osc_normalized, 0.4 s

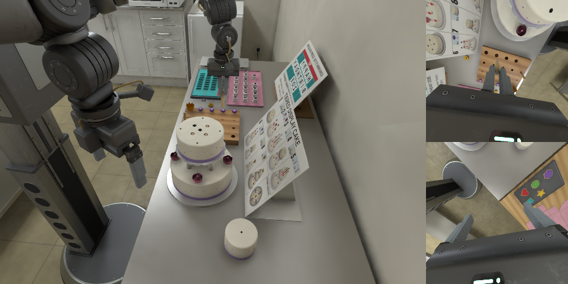R 431 -290 1213, 0 0 -100, 91 -42 0, 110. L 559 251 1082, 1 0 -100, -99 -12 -1, 11. Base. Camera 670 -595 1579, -13 74 -66, 98 17 0

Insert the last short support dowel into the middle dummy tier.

[0.000, 0.000, 0.000, 0.000, 0.000, 0.000, -1.00, -0.205, -0.501, 0.246, 0.000, 0.000, 0.000, 0.84, 0.000, 0.000, 0.000]
